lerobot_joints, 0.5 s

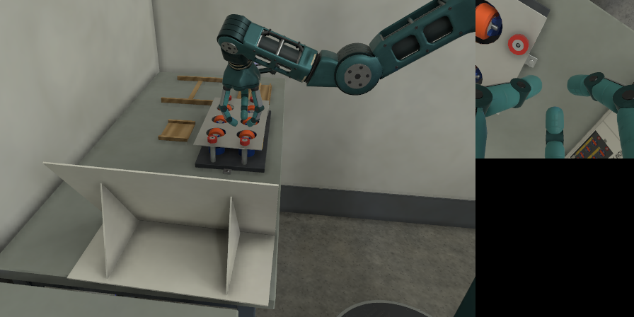R joints -43 45 65 -41 -106 -107, 504 301 193, -4 -2 -100, -71 70 2, 29, tips 0 -23 152, 20 11 153, -20 12 152. Torso joints 811. Base. Camera -176 830 632, 67 -50 -55, -60 -80 1
{"j1.pos": -42.8, "j2.pos": 44.9, "j3.pos": 65.1, "j4.pos": -41.0, "j5.pos": -106.0, "j6.pos": -106.5, "grip.pos": 20, "thumb_x.pos": 0.0, "thumb_y.pos": -22.8, "thumb_z.pos": 152.2, "index_x.pos": 19.6, "index_y.pos": 11.3, "index_z.pos": 152.6, "middle_x.pos": -20.1, "middle_y.pos": 11.6, "middle_z.pos": 152.4, "t1.pos": 810.7, "forward.pos": 0.0, "left.pos": 0.0, "turn_left.pos": 0.0}

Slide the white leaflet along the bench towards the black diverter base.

{"j1.pos": -47.3, "j2.pos": 43.9, "j3.pos": 75.7, "j4.pos": -37.4, "j5.pos": -105.4, "j6.pos": -125.5, "grip.pos": 20, "thumb_x.pos": 0.0, "thumb_y.pos": -23.0, "thumb_z.pos": 152.6, "index_x.pos": 19.8, "index_y.pos": 11.7, "index_z.pos": 152.7, "middle_x.pos": -20.6, "middle_y.pos": 11.6, "middle_z.pos": 152.5, "t1.pos": 810.7, "forward.pos": 0.0, "left.pos": 0.0, "turn_left.pos": 0.0}
